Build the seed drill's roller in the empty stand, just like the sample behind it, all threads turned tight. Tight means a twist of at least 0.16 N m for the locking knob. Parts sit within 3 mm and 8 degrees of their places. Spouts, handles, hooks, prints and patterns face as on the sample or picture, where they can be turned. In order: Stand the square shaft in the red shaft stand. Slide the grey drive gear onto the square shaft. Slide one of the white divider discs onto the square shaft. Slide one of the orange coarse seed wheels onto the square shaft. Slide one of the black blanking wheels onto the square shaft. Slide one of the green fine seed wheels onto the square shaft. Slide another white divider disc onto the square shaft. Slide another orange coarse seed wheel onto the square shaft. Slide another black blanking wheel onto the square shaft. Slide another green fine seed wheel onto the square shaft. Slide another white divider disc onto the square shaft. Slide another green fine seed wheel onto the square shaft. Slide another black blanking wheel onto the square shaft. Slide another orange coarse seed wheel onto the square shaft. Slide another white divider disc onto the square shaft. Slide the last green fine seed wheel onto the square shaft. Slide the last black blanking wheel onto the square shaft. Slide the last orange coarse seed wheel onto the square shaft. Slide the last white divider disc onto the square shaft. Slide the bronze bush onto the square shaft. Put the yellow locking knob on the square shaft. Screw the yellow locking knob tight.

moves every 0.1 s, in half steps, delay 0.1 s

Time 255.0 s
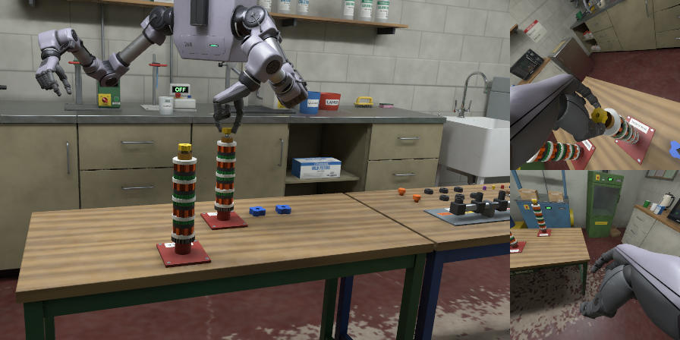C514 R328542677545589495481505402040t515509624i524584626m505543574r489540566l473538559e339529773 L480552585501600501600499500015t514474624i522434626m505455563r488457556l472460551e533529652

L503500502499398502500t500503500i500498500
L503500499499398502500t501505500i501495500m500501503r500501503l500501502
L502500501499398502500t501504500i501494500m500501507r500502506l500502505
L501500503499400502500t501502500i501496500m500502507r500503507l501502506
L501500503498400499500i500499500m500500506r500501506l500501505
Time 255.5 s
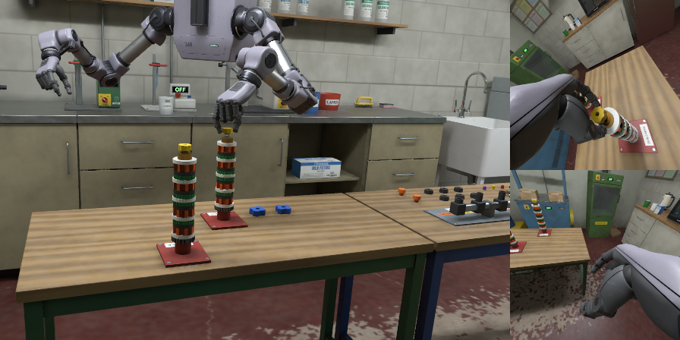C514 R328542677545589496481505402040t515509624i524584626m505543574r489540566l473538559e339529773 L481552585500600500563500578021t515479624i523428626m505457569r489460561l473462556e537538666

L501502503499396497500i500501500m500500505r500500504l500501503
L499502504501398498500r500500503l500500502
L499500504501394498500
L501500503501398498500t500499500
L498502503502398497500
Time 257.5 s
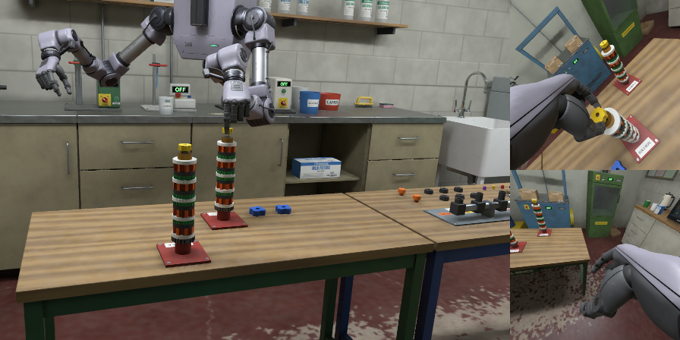C514 R328542677545589496481505402040t515509624i524584626m505543574r489540566l473538559e339529773 L481552586501600500509500600011t515472624i522436625m505457571r489460563l473462557e513549671

L498498499502620501500i499516495m500500497r500500497l500500498
L498498499501620503500m500500497l500500498
L498498499502620504500m500500497r500500497l500500498
L498498499502616504500t503484496m500500497l500499498
L497498498501618503500
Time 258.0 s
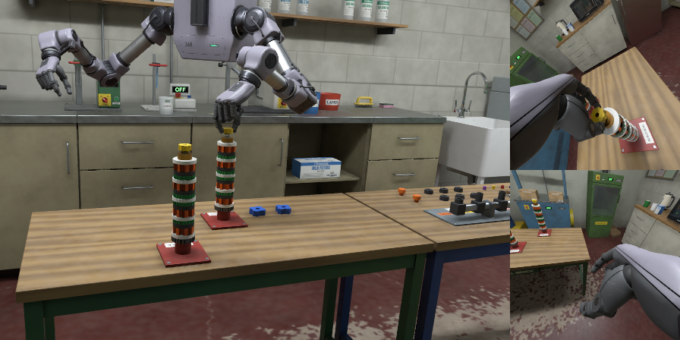C514 R328542677545589495481505402040t515509624i524584626m505543574r489540566l473538559e339529773 L480552585501600500586499552011t514472624i522436625m505457567r489460560l473462554e539534663

L497498498501618503500m500500497r500499498l500499498
L496498499502612501500
L496498502502574501500
L498498503502532501500m500499499r500499499l500499499
L502498501
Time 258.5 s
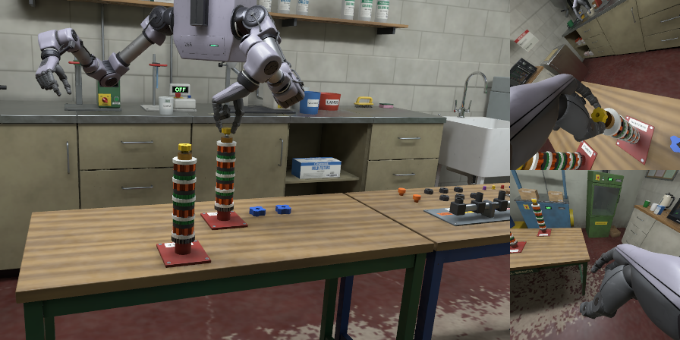C514 R328542677545589496481505402040t515509624i524584626m505543574r489540566l473538559e339529773 L479552586500600500596500471011t515472624i522436625m505457564r488459557l472461552e526528648

hold
Lm500499499r500499499l500499499
hold
L500498500500498500500t501492498i499508498
L500498500500494500500t501500500i500501500m500501501r500501501l500501501
L501498498500472500500t500501500i500499500
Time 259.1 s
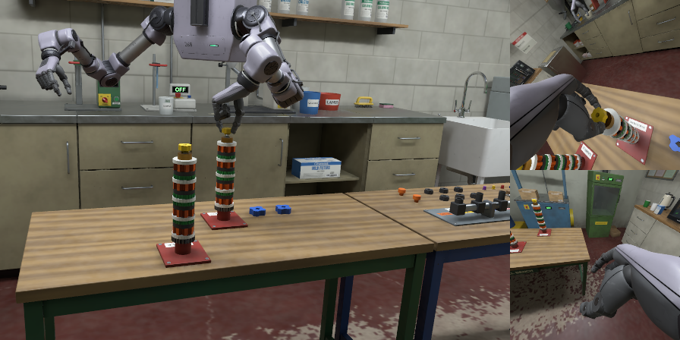C514 R328542677545589496481505402040t515509624i524584626m505543574r489540566l473538559e339529773 L479552585500600500596500471012t514473624i522435626m505455562r488457556l472459551e526528648

L503500499500436500500
L504500501500410500500t500501500i500499500
L503500502500398500500i500499500
L502500501500398500500t501505500i501495500
L502500501498396499500t501504500m500500505r500501504l500501503
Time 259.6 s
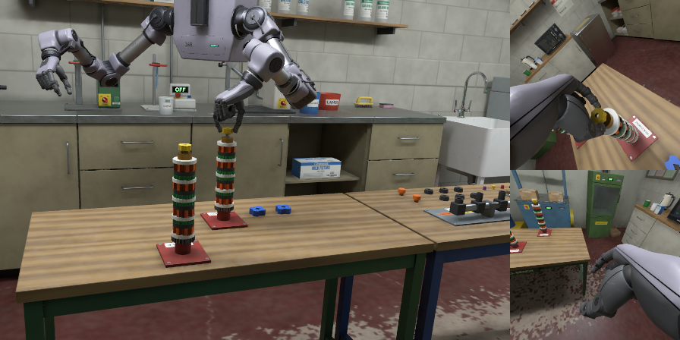C514 R328542677545589495481505402040t515509624i524584626m505543574r489540566l473538559e339529773 L480552585501600501594499535016t514475624i522433626m505456563r488458557l472460552e540531660

L502502501497398501500t500503500m500501507r500501505l500502505
L502502501497398501500m500500508r500501506l501502505
L501502503500398500500m500500506r500501505l500501505
L501500503501398498500
L501500503501396498500m500500502r500500503
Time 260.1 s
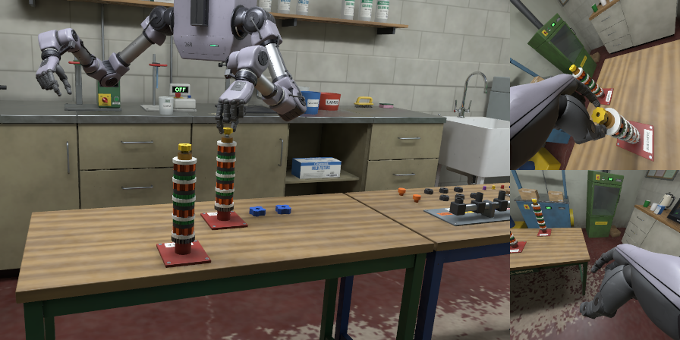C514 R328542677545589496481505402040t515509624i524584626m505543574r489540566l473538559e339529773 L481552586499600500530500595021t515479624i523428626m505457573r489460564l473463558e520547670

L499502504501398498500
L498502506502398497500
L498502506502396497500
L495500504502420497500i500501500
L496500502501458498500
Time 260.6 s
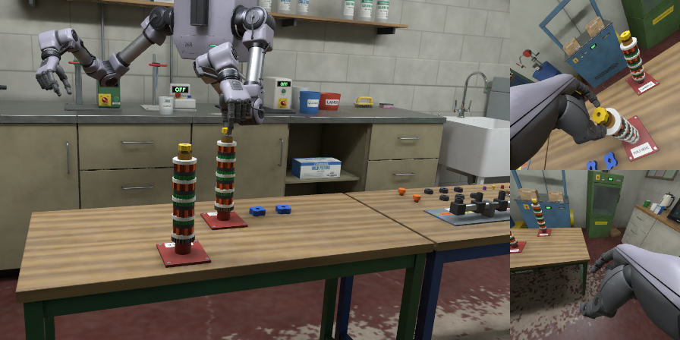C514 R328542677545589496481505402040t515509624i524584626m505543574r489540566l473538559e339529773 L481552586499600500452500587021t515479624i523428626m505457574r489460566l473462559e493550671

hold
L502502501501498498500
L500502500
hold
L500500500500504500500t501497500i500504500
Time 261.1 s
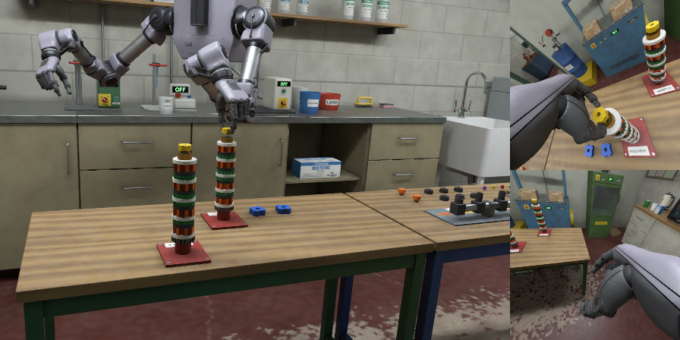C514 R328542677545589495481505402040t515509624i524584626m505543574r489540566l473538559e339529773 L481552587500600500436500577021t515479624i523429626m505457574r489460566l473462559e487548670

L500502500500506500500t500495500i499506500
L500502500500508500500i499506500
L500500500500510500500t500496500i499506500
L500500500500534500500t500496500i500501499
L501500498502574501500t501498500i500505499
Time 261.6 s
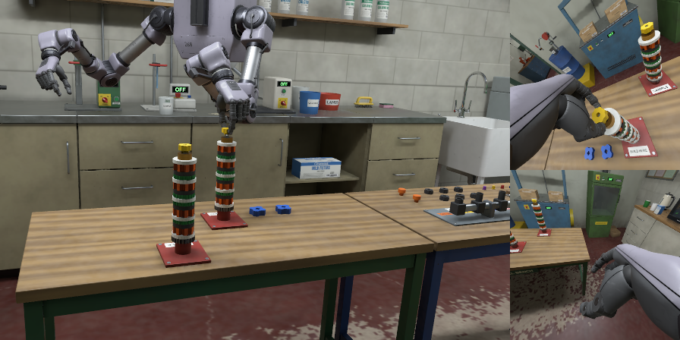C514 R328542677545589495481505402040t515509624i524584626m505543574r489540566l473538559e339529773 L481552586500600500442500581014t515475624i522435626m505457574r489460566l473462559e490549671

L502500497500604500500t501491498i499511497m500500498r500500498l500500499
L501500496500616500500t501486496i499518494m500500497r500500497l500500497
L499500497500616500500t500483495i498518493m500500497
L498498499502618501500t501482495i499519494m500500497r500500497
L498498499501620503500i499518494m500500497r500500497l500500498
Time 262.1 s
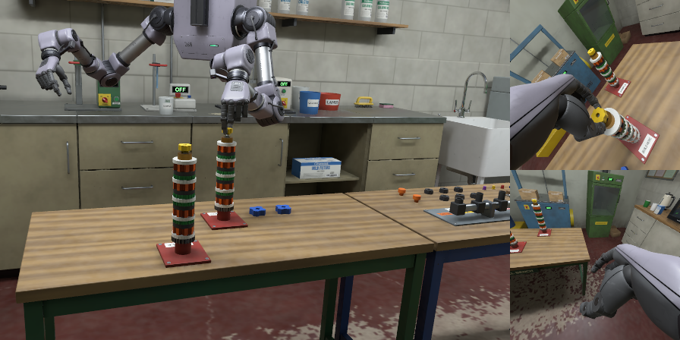C514 R328542677545589495481505402040t515509624i524584626m505543574r489540566l473538559e339529773 L481552585501600500519500598012t514474624i522437625m505457571r489460564l473462557e517548670

L498498499502618504500m500500497l500500498
L498500499502616504500t503482495m500500497r500500497l500500498
L497500498501618503500m500500497l500499498
L498498499501620503500
L497498501502620501500m500500497r500499497l500499498
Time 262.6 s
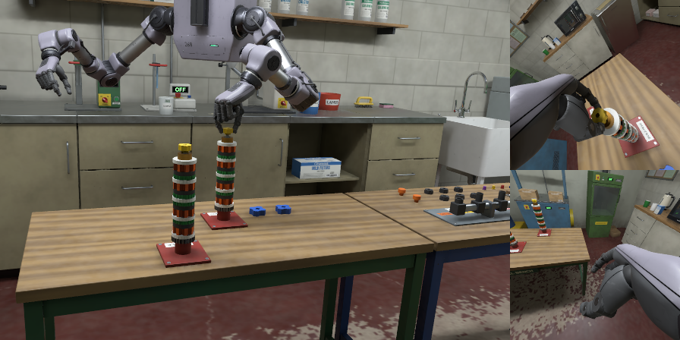C514 R328542677545589495481505402040t515509624i524584626m505543574r489540566l473538559e339529773 L480552585501600500597499523011t514473624i522437626m505457566r489460559l473462554e537530655

L497498501502596501500
L497498501502550501500
L500498500t504482495m500499499r500499499l500499499
L502498501501502498500
hold
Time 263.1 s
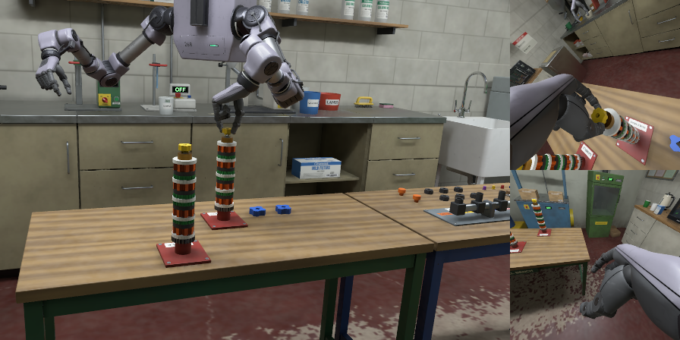C514 R328542677545589496481505402040t515509624i524584626m505543574r489540566l473538559e339529773 L479552586500600500596500471012t514473624i522437626m505456563r488458556l472461552e526528647

hold
L501498498500496500500t501491498i499509497
L501498498500486500500t499500500i500501500
L503498499500454500500t500501500i500499500
L503500499500420500500
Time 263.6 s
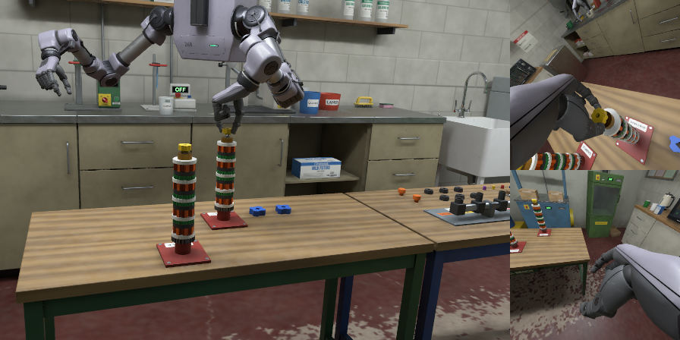C514 R328542677545589495481505402040t515509624i524584626m505543574r489540566l473538559e339529773 L479552585500600500597500477014t513474624i522436626m505456563r488458556l472460551e529528650

L504500501500400500500t501501500i500499500
L503500499500396500500
L502500501497396501500t501505500i501496500m500500501r500500501
L502500501497400501500i501493499m500501505r500501505l500501504
L501502503499398502500t501502500m500502507
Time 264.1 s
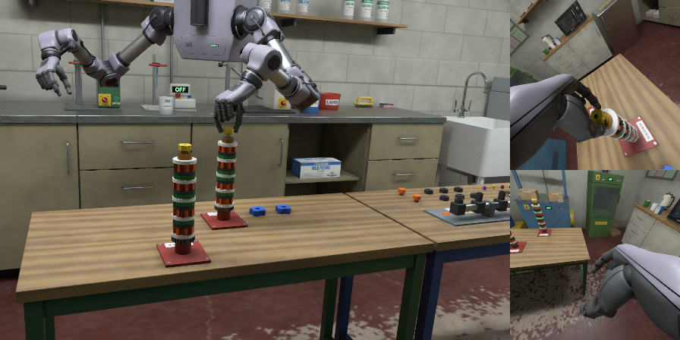C514 R328542677545589495481505402040t515509624i524584626m505543574r489540566l473538559e339529773 L480552585501600500581499559018t514478624i522432626m505456564r488458557l472460551e540534663

L501502503500396500500i500497500m500501507r500501505l500501505
L501502503500398500500m500500506r500501505l500501504
L501500503501398498500i500501500m500499504l500501504
L499500504501398498500r500501503
L498502506502396497500
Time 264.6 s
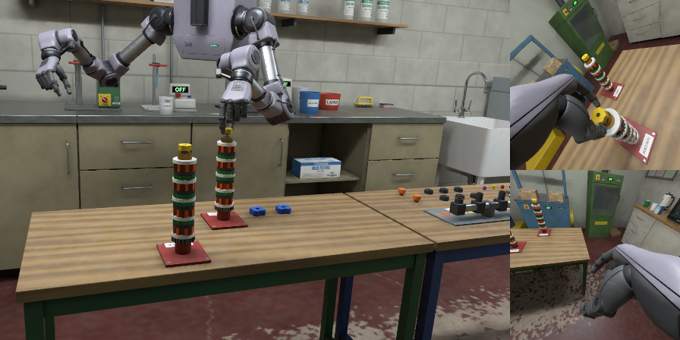C514 R328542677545589496481505402040t515509624i524584626m505543574r489540566l473538559e339529773 L481552586499600500513500599021t515478624i523428626m505457573r489460564l473462558e517548670

L498502506502398497500m500500501r500500501
L498502503502404497500
L496500502502438497500
L496500502502474497500
hold
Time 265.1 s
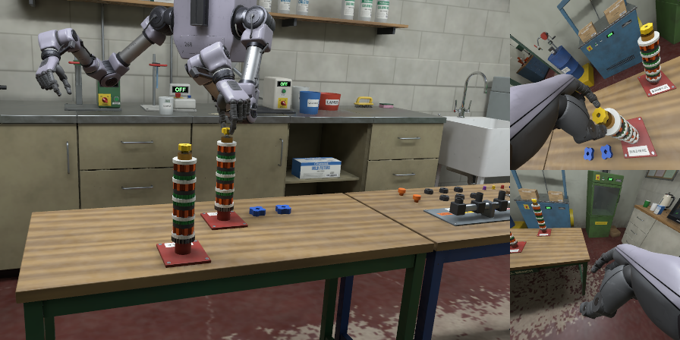C514 R328542677545589495481505402040t515509624i524584626m505543574r489540566l473538559e339529773 L481552586499600500436500577021t515478624i523429625m505457574r489460566l473462559e488548670

hold
hold
hold
L500502500500504500500t500496500i499503500
L501502498500508500500t500495500i499504500
L501502498500510500500t500495500i499504500
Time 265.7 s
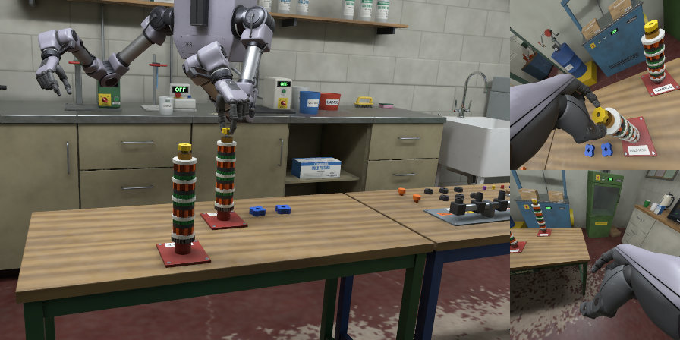C514 R328542677545589495481505402040t515509624i524584626m505543574r489540566l473538559e339529773 L481552587500600500437500578018t515477624i523430625m505457574r489460566l473462559e488548670

L501500498500518500500t500495500i499505500
L501500498500552500500t500495500i499505500
L501500498500592500500t500499500i500501500
L502500497500614500500t501493498i500506498m500500499r500500499l500500499
L501500496499618502500t501487496i499512496m500500497r500500497l500500497
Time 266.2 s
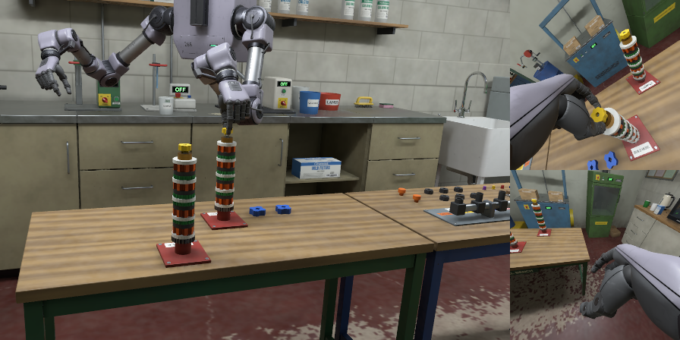C514 R328542677545589496481505402040t515509624i524584626m505543574r489540566l473538559e339529773 L481552586501600500479500598013t515474625i522434626m505457574r489460566l473462559e505550672

L499498497501618503500t501482494i499517494
L498498499501620503500i499516495m500500497r500500497
L498498499501620503500t502483495m500500497r500500497l500500498
L497498498501618503500m500500497l500500498
L497498498502618501500i499517494m500500497r500500497l500500498
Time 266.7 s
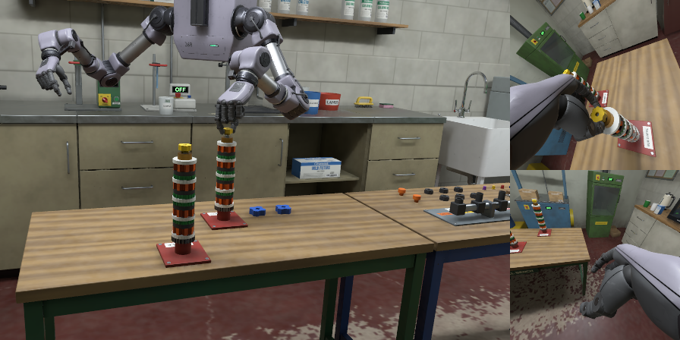C514 R328542677545589495481505402040t515509624i524584626m505543574r489540566l473538559e339529773 L481553585501600500573499568011t514471624i522435625m505456570r489460561l473462556e539534663

L497498498502620501500m500500497r500499497l500499498
L496498499502620504500
L497496501502612504500m500500497r500499498l500499498
L497496501501574503500
L497496501500532500500m500500497r500499498l500499498
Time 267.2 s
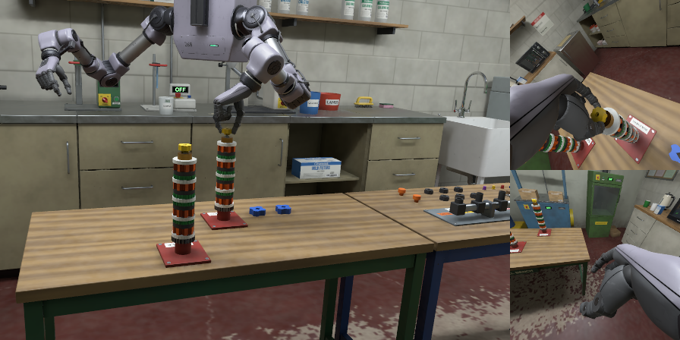C514 R328542677545589496481505402040t515509624i524584626m505543574r489540566l473538559e339529773 L480553585500600500597500476011t514472624i522435625m505456565r488459558l473461553e527528648

L499498502501506498500
hold
Lm500499499r500499499l500499499
hold
hold
L501496498
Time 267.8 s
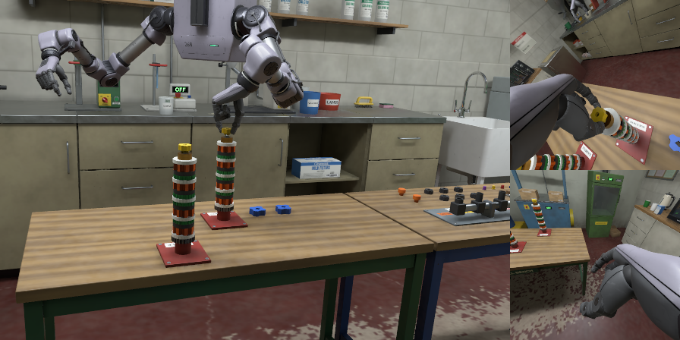C514 R328542677545589496481505402040t515509624i524584626m505543574r489540566l473538559e339529773 L480552585500600500595500470011t514472624i522435625m505455563r488457555l472460551e526528647

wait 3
L500496500500496500500t502491498i499508498
L500496500500486500500t501500500i500501500
L501498498500454500500t500501500i500499500
L504500498500422500500
L504500501500402500500t500500499i500499500
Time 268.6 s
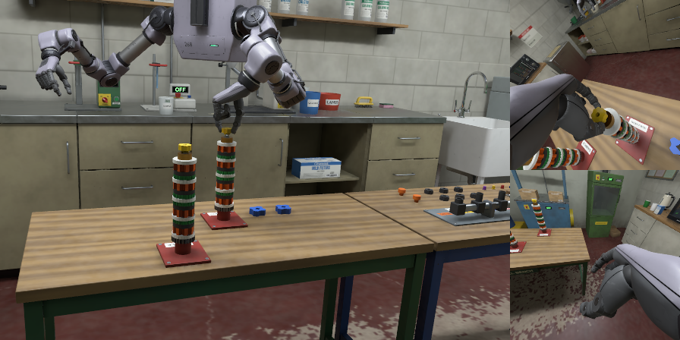C514 R328542677545589495481505402040t515509624i524584626m505543574r489540566l473538559e339529773 L480552585500600500600500491014t514474624i522434626m505455563r488457555l472460551e533529652

L503500502500398500500t500501500i500499500
L502500501499396502500t500504500i500496500
L502500501497396501500t500504500
L501502503498398499500i500498500m500500502r500501502l500501501
L501502503500398500500t501502500m500501506r500501505l500501504
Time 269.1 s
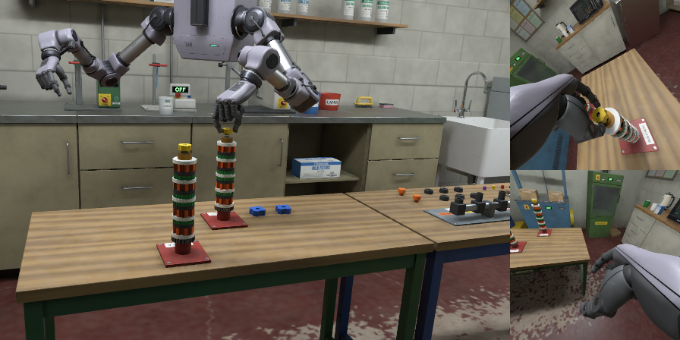C514 R328542677545589496481505402040t515509624i524584626m505543574r489540566l473538559e339529773 L481552585500600500569500573020t513477624i523429626m505455563r488457555l472460551e536538666

L501502503500400500500r500503506l500501505
L502500504501398498500m500500506r500502507l500501505
L499502504501396498500m500500506r500501505l500501504
L499502504501396498500t501500500m500500505r500500504l500501504
L498502506502396497500l500501503
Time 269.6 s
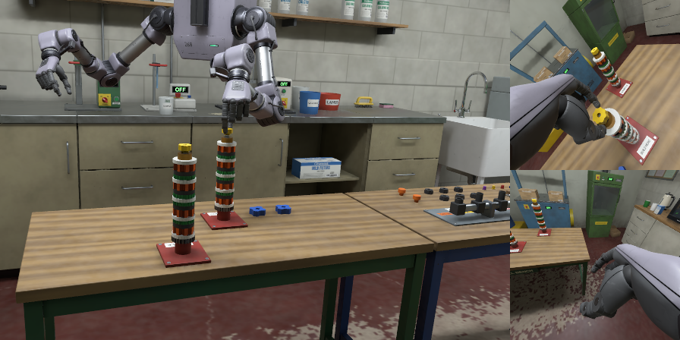C514 R328542677545589496481505402040t515509624i524584626m505543574r489540566l473538559e339529773 L481552586498600500486500599020t514478624i523429626m505456572r489460564l473462557e502550672

L497502505502404497500
L496500502502440497500m500500501
L497500501502476497500
L499502502
hold
